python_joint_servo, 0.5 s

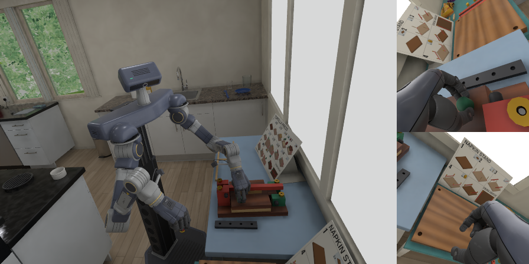R joints 73 45 -41 115 55 -105 -6, 414 -358 243, 0 0 -100, 98 17 0, 18, tips 15 24 125, 16 69 125, 7 44 74, -10 40 66, -22 39 59. L joints 23 41 -61 90 40 -71 -5, 504 4 94, 0 1 -100, -65 76 1, 19, tips 19 -35 123, 24 -68 125, 6 -70 125, -10 -41 59, -21 -40 54. Torso joints 658. Base. Camera 820 -789 887, -48 76 -43, 87 47 -13
right.servo_j([1.274, 0.791, -0.716, 2.010, 0.953, -1.831, -0.111])
right.gripper.move(0.018)
right.move_thumb(0.015, 0.024, 0.125)
right.move_index(0.016, 0.069, 0.125)
right.move_middle(0.007, 0.044, 0.074)
right.move_ring(-0.010, 0.040, 0.066)
right.move_little(-0.022, 0.039, 0.059)
left.servo_j([0.410, 0.711, -1.071, 1.566, 0.701, -1.248, -0.094])
left.gripper.move(0.019)
left.move_thumb(0.019, -0.035, 0.123)
left.move_index(0.024, -0.068, 0.125)
left.move_middle(0.006, -0.070, 0.125)
left.move_ring(-0.010, -0.041, 0.059)
left.move_little(-0.021, -0.040, 0.054)
torso.move(0.658)
base.move(0.000, 0.000, 0.000)

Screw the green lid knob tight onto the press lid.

right.servo_j([1.272, 0.791, -0.716, 2.004, 0.951, -1.828, -0.113])
right.move_thumb(0.015, 0.023, 0.125)
right.move_little(-0.021, 0.039, 0.059)
left.servo_j([0.200, 1.023, -1.003, 0.964, 1.446, -1.543, -1.400])
left.gripper.move(0.010)
left.move_thumb(0.017, -0.039, 0.122)
left.move_index(0.023, -0.064, 0.124)
left.move_middle(0.006, -0.067, 0.124)
left.move_ring(-0.010, -0.041, 0.056)
left.move_little(-0.021, -0.041, 0.051)
